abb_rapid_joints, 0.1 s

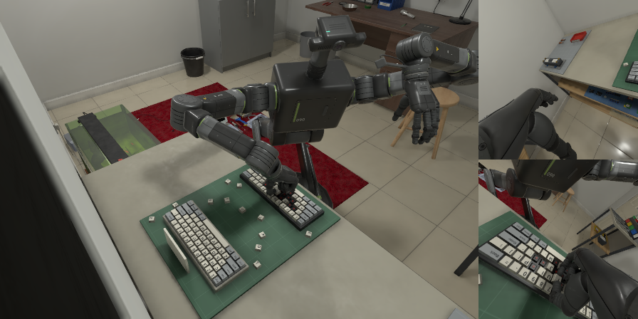R joints 129 54 -110 101 135 -79 -80, 467 -203 40, 5 -8 -100, -49 87 -9, 4, tips 18 33 107, 18 59 108, 7 43 69, -10 41 61, -22 40 55. L joints 146 47 -82 116 95 -98 70, 457 171 244, 0 0 -100, -100 0 0, 96, tips 15 12 123, 21 -106 124, 4 -106 125, -13 -107 122, -28 -104 102. Torso joints 118. Base. Camera 1112 -401 754, -75 9 -65, 13 99 -2
T_ROB_R: MoveAbsJ [129.5,54.1,-110.0,101.1,134.5,-78.7,-79.5], vmax, fine, tool0;
T_ROB_R: g_MoveTo 3.8;
T_ROB_R: Set_thumb [17.8,32.5,106.5];
T_ROB_R: Set_index [18.1,59.3,108.2];
T_ROB_R: Set_middle [6.6,43.3,68.6];
T_ROB_R: Set_ring [-9.8,41.0,61.0];
T_ROB_R: Set_little [-21.7,40.2,55.1];
T_ROB_L: MoveAbsJ [145.8,47.0,-82.3,116.4,95.3,-98.1,69.7], vmax, fine, tool0;
T_ROB_L: g_MoveTo 96.0;
T_ROB_L: Set_thumb [15.1,12.0,123.1];
T_ROB_L: Set_index [21.1,-105.7,124.2];
T_ROB_L: Set_middle [4.0,-106.2,125.3];
T_ROB_L: Set_ring [-12.5,-106.9,121.5];
T_ROB_L: Set_little [-28.1,-104.4,102.2];
Set_torso [118.0];
Set_base [0.0,0.0,0.0];

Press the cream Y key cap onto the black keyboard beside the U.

T_ROB_R: MoveAbsJ [129.2,54.0,-110.0,100.7,134.8,-79.0,-79.9], vmax, fine, tool0;
T_ROB_R: g_MoveTo 0.9;
T_ROB_R: Set_thumb [17.6,33.9,105.4];
T_ROB_R: Set_index [18.3,56.8,106.7];
T_ROB_R: Set_middle [6.6,43.3,69.0];
T_ROB_R: Set_ring [-9.9,41.2,60.9];
T_ROB_R: Set_little [-21.3,40.2,55.3];
T_ROB_L: MoveAbsJ [145.7,47.0,-82.4,116.4,95.3,-98.0,69.6], vmax, fine, tool0;
Set_base [0.1,-0.1,0.0];
